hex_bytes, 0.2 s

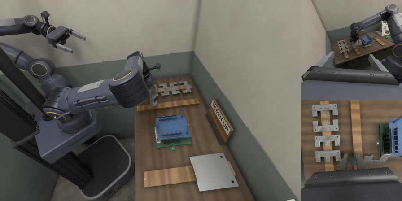R -24 537 622, 35 94 2, 11 -2 -99, 24. L -412 267 723, 88 43 -21, -29 14 -95, 110. Base. Camera 1508, -6 70 71, 100 8 0

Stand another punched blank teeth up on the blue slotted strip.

921AB27E37FFB6D831FFF800800800800800800000800800800
